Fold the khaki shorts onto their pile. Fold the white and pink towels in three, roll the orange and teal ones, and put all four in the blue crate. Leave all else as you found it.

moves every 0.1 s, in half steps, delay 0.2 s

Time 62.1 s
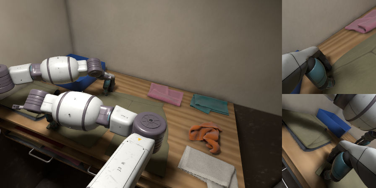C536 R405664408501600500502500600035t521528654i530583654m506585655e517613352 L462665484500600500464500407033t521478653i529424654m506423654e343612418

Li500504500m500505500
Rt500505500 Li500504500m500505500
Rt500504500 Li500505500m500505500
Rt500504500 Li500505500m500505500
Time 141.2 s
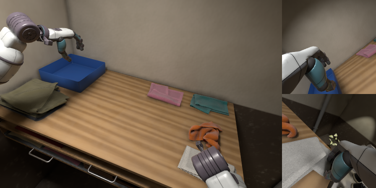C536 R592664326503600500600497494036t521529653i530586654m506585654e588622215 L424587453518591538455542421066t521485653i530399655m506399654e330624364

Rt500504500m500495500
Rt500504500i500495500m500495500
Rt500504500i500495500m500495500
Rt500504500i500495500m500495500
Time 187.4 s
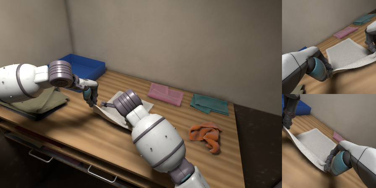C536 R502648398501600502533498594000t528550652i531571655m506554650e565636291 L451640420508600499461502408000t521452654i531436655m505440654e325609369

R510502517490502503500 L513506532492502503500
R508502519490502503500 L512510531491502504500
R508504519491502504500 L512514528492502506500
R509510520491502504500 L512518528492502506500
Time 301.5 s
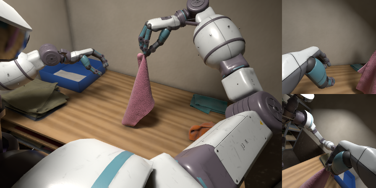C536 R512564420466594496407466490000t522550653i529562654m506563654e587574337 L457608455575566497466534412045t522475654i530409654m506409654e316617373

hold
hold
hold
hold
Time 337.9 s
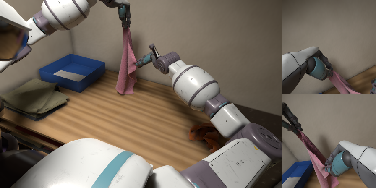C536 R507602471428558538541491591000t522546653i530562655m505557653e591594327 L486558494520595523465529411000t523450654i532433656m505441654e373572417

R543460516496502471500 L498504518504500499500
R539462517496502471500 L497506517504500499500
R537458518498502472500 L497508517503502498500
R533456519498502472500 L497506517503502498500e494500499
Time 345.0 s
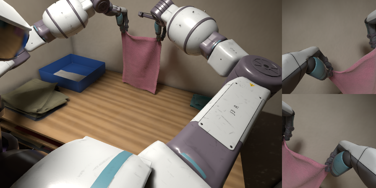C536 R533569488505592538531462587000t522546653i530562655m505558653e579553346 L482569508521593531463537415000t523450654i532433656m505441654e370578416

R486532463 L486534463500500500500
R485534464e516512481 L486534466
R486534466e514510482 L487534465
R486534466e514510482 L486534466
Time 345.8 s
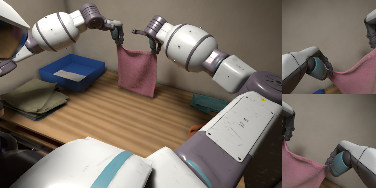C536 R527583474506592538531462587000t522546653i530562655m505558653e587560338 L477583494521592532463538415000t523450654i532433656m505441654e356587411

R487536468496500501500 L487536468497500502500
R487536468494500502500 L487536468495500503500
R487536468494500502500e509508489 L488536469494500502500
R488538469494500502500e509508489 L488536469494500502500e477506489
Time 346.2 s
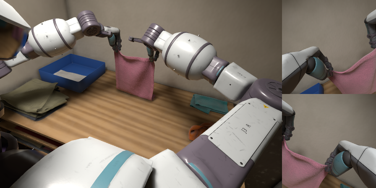C536 R525591467505593536531464588000t522546653i530562655m505558653e589564336 L474591487521593530463536414000t523450654i532433656m505441654e351591408

R487538468494500502500e509512489 L487536468494500502500
R487534468494500502500e507512490 L487534468495500503500
R487536468494500502500e507514490 L487540468493500505500
R488536469494500502500e507514490 L488538469494500502500
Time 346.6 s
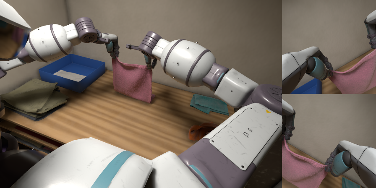C536 R522599459504595532532468589000t522546653i530562655m505558653e591566333 L471599479519595526463532413000t523450654i532433656m505441654e346593405

R488538469494500502500e506514491 L488536469494500502500
R487538468494500502500e506514491 L488536469494500502500
R487536468494500502500e506514491 L488536469495500503500
R488536469494500502500e506514491 L489538466495500503500
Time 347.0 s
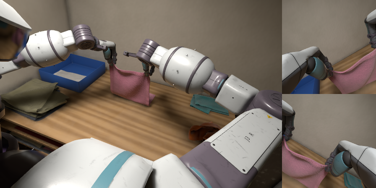C536 R519607452503596529532472591000t522546653i530562655m505558653e592570331 L468607472518596523462528412000t523450654i532433656m505441654e342595403

R488536469494500502500e503514493 L489536466494500502500
R488536469494500502500e503514490 L488536469494500502500
R487538468494498502500e503516490 L486538470495500503500
R488538469494500502500e504514492 L488538469493500505500
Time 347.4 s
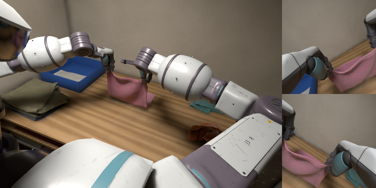C536 R516615446501597525532476591000t522546653i530562655m505558653e593573329 L466615465516597519462524411000t523450654i532433656m505441654e338598400

R487538468494500502500 L488538469492500503500
R488536469494500502500 L488536469494500502500
R488536469494500502500 L488538469494500502500
R486538470492500503500 L488538469494500502500
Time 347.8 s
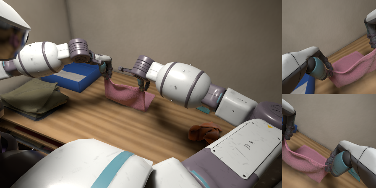C536 R514622440500598522532479592000t522546653i530562655m505558653e594576327 L463622459514598516462520410000t523450654i532433656m505441654e335599397

R486536470492500503500 L488536469492500503500
R488538469494500502500e503512493 L488538469493502505500
R488536469494500502500e503510493 L488536472495500503500
R489536471494500502500e501512494 L488536472494500502500
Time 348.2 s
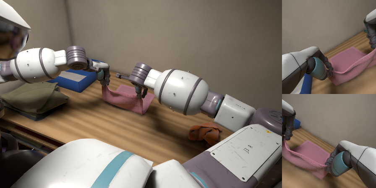C536 R511631432498599517533485593000t522546653i530562655m505557653e594580326 L461631452513599511461515409000t523450654i532433656m505441654e332602394

R489532474494500502500 L490532473494500502500
R492526479494500502500 L492528479495500503500
R494520485 L494522485497500502500
R495514489 L497512490
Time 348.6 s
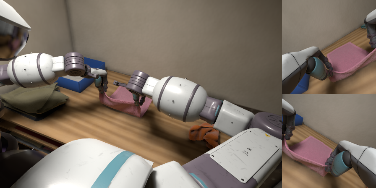C536 R509638426497599513533489594000t522546653i530562655m505557653e595583324 L458638446511599507461511409000t523450654i532433656m505441654e329603391

R497510492498500501500 L497508492498500501500
hold
L499502498
hold
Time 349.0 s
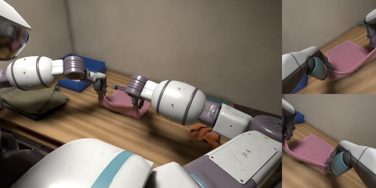C536 R508641423497599511533490594000t522546653i530562655m505557653e595585324 L457641443510599506461509408000t523450654i532433656m505441654e328604390

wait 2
R501500502497500500500 L502500503498500501500
R505500507494500499500 L504500509497500502500
R508500514490500500500 L507500517492500506500e519492516
R512502521487500502500 L509502523489500508500e529490524
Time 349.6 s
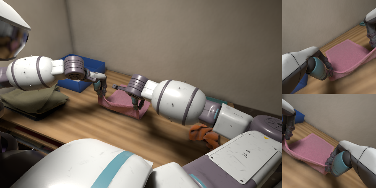C536 R508642423497599510533492594000t522546653i530562655m505557653e595585324 L457642443509599505461508408000t523450654i532433656m505441654e328604391

R516502526484500502500 L512500528488500511500
R517504527484500502500 L514504530487500509500
R512504528485500503500e487486524 L515506531487500509500
R510510527483500504500 L512510531486500508500
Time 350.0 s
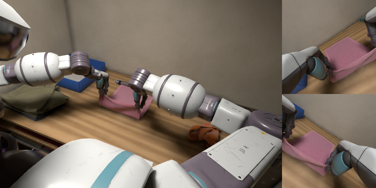C536 R510643427496600500533502594000t522546653i530562655m505557653e593583327 L459642448503600497460498408000t523450654i532433656m505441654e334603395

R511516526483500504500 L512516531486500508500
R511516526486500505500 L512518531487500506500
R511522526487500506500 L511522529486500505500
R511524526487500506500 L512524528486500505500
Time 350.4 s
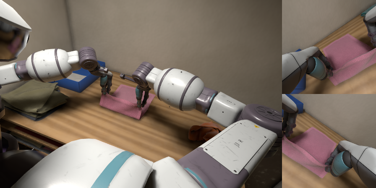C536 R512645432493599488533514594000t522546653i530562655m505557653e591581332 L461645454498599486461487409000t523450654i532433656m505441654e342603400

R510522525487500506500 L511522529487500506500
R510522525489500505500 L511524526487500506500
R510524525488500504500 L510522527489498505500
R507524524488500504500e479502522 L510522525489500505500e533498511
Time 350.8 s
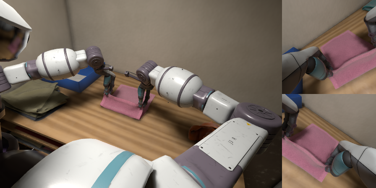C536 R515649437489597478532524592000t522546653i530562655m505557653e587583335 L463650460493597476461476411000t523450654i532433656m505441654e350605403

R509522523488500504500 L510522525489500505500e533496511
R510522525491500504500 L510524525489500505500
R509526523491500504500 L509528523491500504500
R509524523491500504500 L510524525491500504500
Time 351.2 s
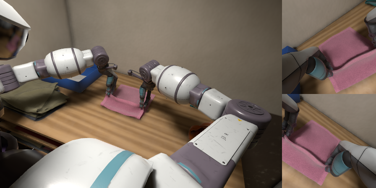C536 R516654442486594470531533589000t522546653i530562655m505557653e583584340 L465654465490594468463467413000t523450654i532433656m505441654e357604406

R508520521492500503500 L509520523492500503500
R507520517492500503500 L507520517492500503500
R505514511494500502500 L504516509
R503508508 L503508508498500501500
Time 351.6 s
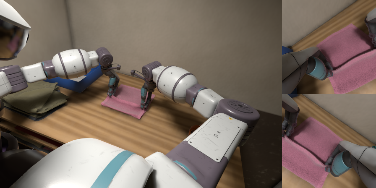C536 R518659447483592463530540587000t522546653i530562655m505557653e579587344 L467659469487591461464459416000t523450654i532433656m505442654e365605408

L501504504
hold
hold
hold
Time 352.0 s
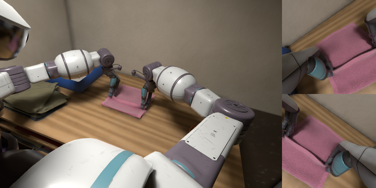C536 R518661448483591461530542586000t522546653i530562655m505557653e577588346 L468661470487590460464458417000t523450654i532433656m505442653e368606409

R502500503 L501500504
R503500508 L502500506
R504500509 L504500509
R503500508 L503502508
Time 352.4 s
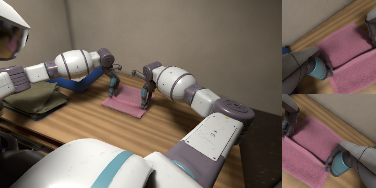C536 R519661448483591462530542586000t522546653i530562655m505557653e577588346 L468661471487591460464458417000t523450654i532433656m505442653e368606409

R502500506 L502500506
hold
hold
hold
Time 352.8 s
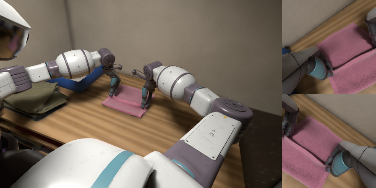C536 R519661450483591461530542586000t522546653i530562655m505557653e576588346 L468661472487591460464458417000t523450654i532433656m505442653e369606409

Rm502493496 Lt503463483i497525488m502508495
Rt502523491i499488495m501502499 Lt501476489i497514493m501500498
Rt500500498i500509500m500518502 Lt499502497i499491500m500482501
Rt499483500i500524500m500525502 Lt499522500i500482500m500476502
Rt499479500i499525499m500522501 Lt499525500i500480500m501479501
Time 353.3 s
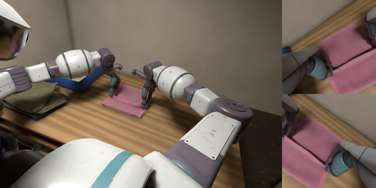C536 R519661450483591462530542586000t522546653i530562655m506558653e576588346 L468661472487591460464458417000t523450654i530433656m506441654e369606409

Rt500479501i499521499m500519500 Lt499523501i500483499m501483500
Rt500491500i500508499m500509500 Lt500509500i500493499m500492499
Rt500498500i500501500 Lt500501500
Rt500501500 Li500501500
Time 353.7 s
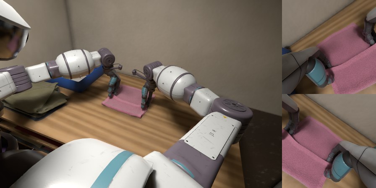C536 R519661450483591461530542586036t521529653i530587654m506584654e576588346 L468661472487591460464458417036t521471653i530413655m506416654e369606409

hold
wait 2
R500498500 L501500502
R501498502 L501498502
R502498503 L502496503
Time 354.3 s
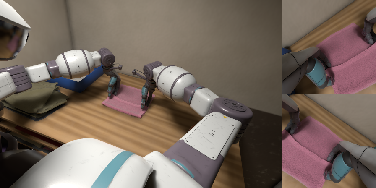C536 R519661450483591461530542586041t521527653i530588654m506589654e576588347 L468661472487591460464458417040t521472653i530412654m506412654e369606409

R501498504 L502496503
R501496504 L501496504
R502494506 L502496506
R505494507 L503494508502500499500
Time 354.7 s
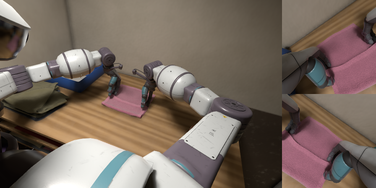C536 R519660450483591461530542586041t521527653i530588654m506589654e576588347 L469660473487591460464458417040t521472653i530412654m506412654e370606409

R506490513503500498500 L504490512503500498500
R507488517506500498500 L506488518506500498500
R508486521508500497500e500486503 L508486521508500497500
R509488523509500496500 L511486522509500496500
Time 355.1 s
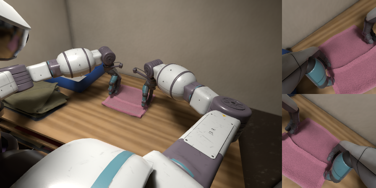C536 R520659452483591462530541586041t521527653i530588654m506589654e575587347 L469659475487591461464459416040t521472653i530412654m506412654e371605410

R511486526512500496500 L511486526511500495500
R512490528512500496500 L511490529511500495500
R514496530511502495500 L511496529510500497500
R512498531511500495500 L514500530512500496500
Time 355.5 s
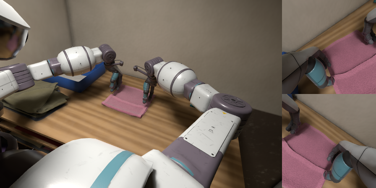C536 R522656458486594469531534589041t521527653i530588654m506589654e575585348 L472656481490594468462466414040t521472653i530412654m506412654e372604410

R514500534511500495500 L516502533512500496500e511494505
R515500536511500495500 L515500536512500496500
R515500538513500494500 L518498539512500496500
R516500540513500494500e490496510 L519500541512502496500
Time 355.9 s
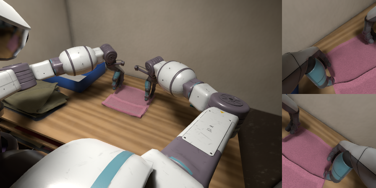C536 R525655464488596475532527591041t521527653i530588654m506589654e574585349 L474656487492596474462473412040t521472653i530412654m506412654e374604411

R518502543513502494500e488496511 L521500544514502495500
R521500547514502492500e486498512 L524500547514502495500
R522502548516500491500e485504513 L525502549515502497500
R522502548514500492500e484504512 L524502547517502496500
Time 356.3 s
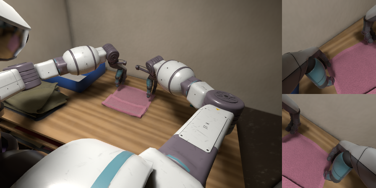C536 R529655475493599485534517593041t521527653i530588654m506589654e571584352 L479656497495598483460483410040t521472653i530412654m506412654e379603412

R517502537511502495500e487502509 L518500536512500496500
R509502523509502496500 L512502524509500499500
R503500510 L507500510
hold
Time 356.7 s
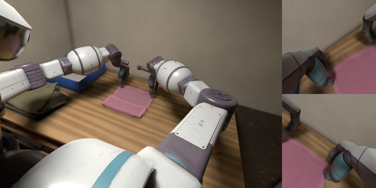C536 R533656484497600493535507594041t521527653i530588654m506589654e567585355 L483656506497600492459491409040t521472653i530412654m506412654e385603413

hold
L498502501
R501502502
R501506502 L500506500
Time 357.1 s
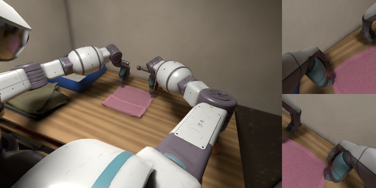C536 R534655485498600495535505594041t521527653i530588654m506589654e567585355 L484656507497600493459493409040t521472653i530412654m506412654e386603413

R500512500499500498500 L502512499
R500518500500500497500 L502520499502500499500
R500522503500500497500 L501524502
R500522503499500496500 L501522502
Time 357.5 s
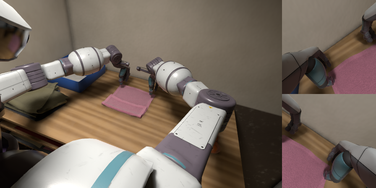C536 R534657485499600495535505594041t521527653i530588654m506589654e567586355 L484658507497600494459493409040t521472653i530412654m506412654e386603413

R500514503 L501516502
R500506500 L500508500
hold
hold
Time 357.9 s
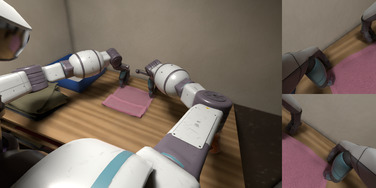C536 R534661485501600495535505594041t521527653i530588654m506589654e565588356 L484662507497600494459493409040t521472653i530412654m506412654e386605412

hold
R500502500 L500502500
R498506501 L500504500
R500510500 L500508500
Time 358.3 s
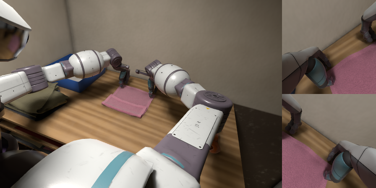C536 R534661485501600495535505594041t521527653i530588654m506589654e565588356 L484662507497600494459494409040t521472653i530412654m506412654e386606412

R500512500 L500512500
R500512500 L500514500
R500512500 L500512500
R500510500 L500510500
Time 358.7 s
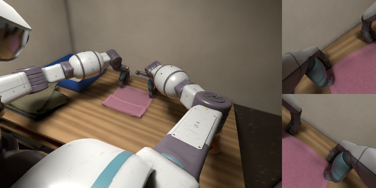C536 R534663485501600495535505594041t521527653i530588654m506589654e565589356 L484664507497600494459494409040t521472653i530412654m506412654e387606412

R500508500
Rt500502500i500499500m500499500 L500506500
Rt501506500i500497500m500498500
Rt501508499i500495500
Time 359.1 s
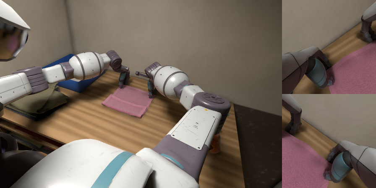C536 R534664485501600495535504594041t521527653i530588654m506589654e564590356 L484665507498600494459494409040t521472653i530412654m506412654e387607411

Rm500498499
Rm500498500
Rt499500500
Rt500503500i500495499m500497500 Lt500498500i500501500m500502500
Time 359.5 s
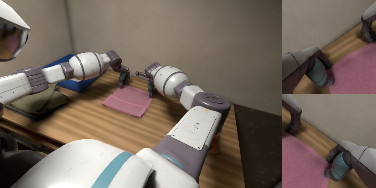C536 R534664485501600496535504594031t522535652i529585654m506586654e564590356 L484665507498600495459494409040t521472653i530412654m506412654e387607411

Rt501515496i500488497m500494498 L500506500t500495500i500504500m500504500
Rt503527491i500480494m500490497
Rt503529490i500480494m500489497 Lt500495500m500504500
Rm500491498 Lt500496500i500504500m500504500
Rt501518493i500487496m501493498 Lt500496500i500504500m500504500
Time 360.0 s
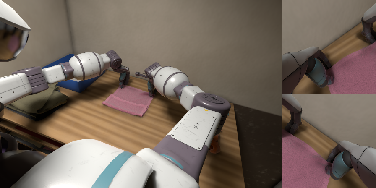C536 R534665485501600495535504594007t523549648i529573651m506579652e564590356 L484665507498600495459494409033t522468653i530414654m506415654e387607411

Rt501519493i500486496m501492498 Lt500496500i500505500m500504500
Rt501520492i499485495m501491498 Lt500496500i500505500m500504500
Rt501521491i499484494 Lt500496500i500505500m500504500
Rt501522491i499483494m500490497 Lt500495500i500505500m500504500
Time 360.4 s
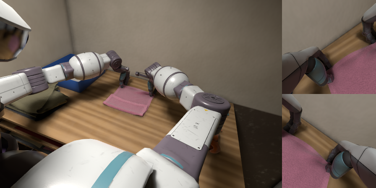C536 R534664485501600495535504594004t524550649i530572652m506576653e564590356 L484665507498600495459494409025t522464653i530417655m506420654e387607411

Lt500495500i500506500m500504501
Rt502523491m500490496 Lt499495500i500506500m500504501
Rt502524490i500482493m501489496 Lt499495500i500506500m500505500
Lt500495500i500506500m500506500
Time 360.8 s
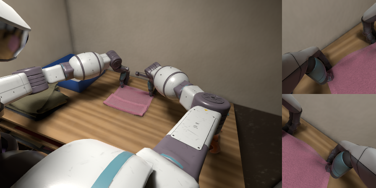C536 R534664485501600495535504594003t524549650i529572653m505575653e564590356 L484665507498600495459494409015t522460654i530423655m506425655e387607411

Rt501525489 Lt500494499i500507499m500506499
Rt501525489i499481492 Lt500493499i500507499m500506499
Lt500497499i500507500m500507499
Li500505500m500502499
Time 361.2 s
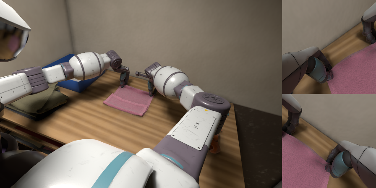C536 R534664485501600495535504594003t525550650i530572653m506573653e564590356 L484665507498600494459494409008t522458654i530429655m506429655e387607411

Li500506500
Lt500494499i500506499m500503499
Lt501480494i499511495m501508497
Lt503468488i499519491m501513495
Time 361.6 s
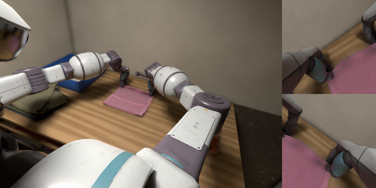C536 R534664485501600495535504594003t524550650i530572653m506573653e564590356 L484665507498600494459494409007t522459654i530433656m505430655e387607412

Lt504460483i499523488m501514493
Lt504463484
hold
Lm501509496
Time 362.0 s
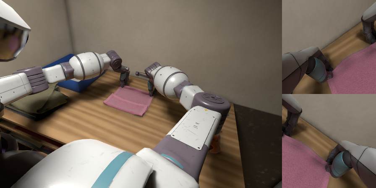C536 R534664485501600495535504594003t524550650i530572653m506573653e564590356 L484665507498600494459494409000t522455654i530435655m506437653e387607411

hold
Lt505464484
Li500525489
hold
hold
Li499525488m501509495
Lt504463483
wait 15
R500502500 L500504500
R500500500m501490496 L500502500
hold
hold
hold
hold
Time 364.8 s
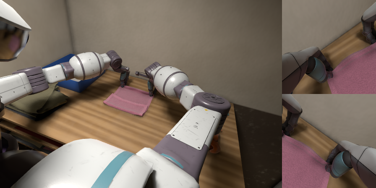C536 R534664485501600495535505594003t524550650i530572653m506574653e564590356 L484665507497600494459494409000t522455654i530435655m505437653e387607412

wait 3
R501504502
hold
hold
R500502500
hold
R500502500
R499500498 L499500498502500499500
R498498497502500499500 L498496497
R495492493504500499500 L497492492503500498500
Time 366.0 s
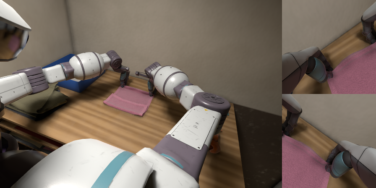C536 R534664485501600495535505594003t524550650i530572653m506574653e564590356 L484665507497600494459494409000t522455654i530435655m505437653e387607412

R496488491507500500500 L497486490505500497500
R494484487507500500500e521488485 L495484486506500498500
R494482485507500500500 L496480483506500498500
R491480484507500500500 L496480483508500497500e470494496
